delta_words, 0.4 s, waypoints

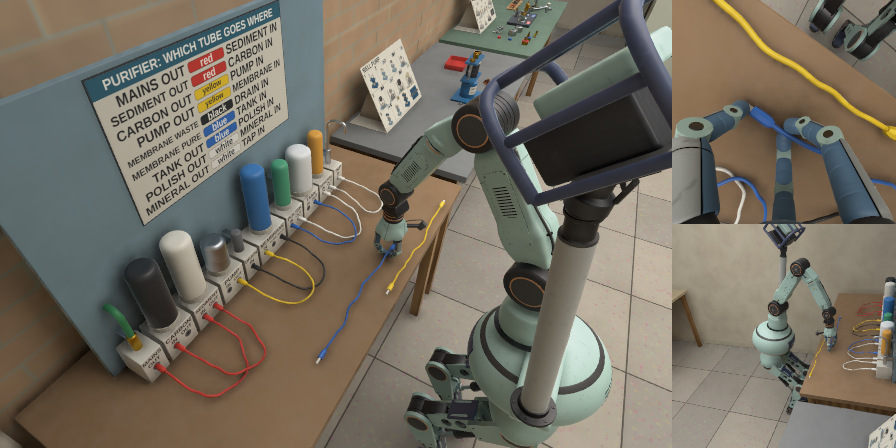R 170 948 896, 1 100 4, -50 4 -87, 31, tips 0 -52 148, 8 4 146, -8 5 146. Base. Camera 1766, 0 68 73, 100 0 0

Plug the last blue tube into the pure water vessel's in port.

R down 2 tipaway 0 close 3t500499495i497499499m503498499 B500500500
